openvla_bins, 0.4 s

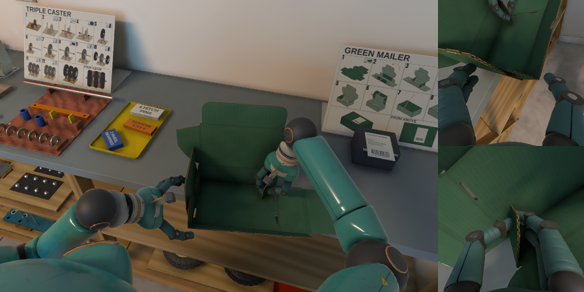R 140 124 834, -18 66 73, -78 -55 30, 0, tips 0 -3 141, 12 10 147, -12 8 145. L -85 151 724, 59 16 80, 20 92 -33, 115, tips 0 67 145, 12 -65 147, -12 -66 147. Base. Camera 1551, 2 -73 -68

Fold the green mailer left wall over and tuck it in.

128 128 128 128 128 128 0 128 128 128 128 128 128 128 128 128 130 126 129 134 125 131 194 128 118 128 128 137 128 128 137 128 128 128 128
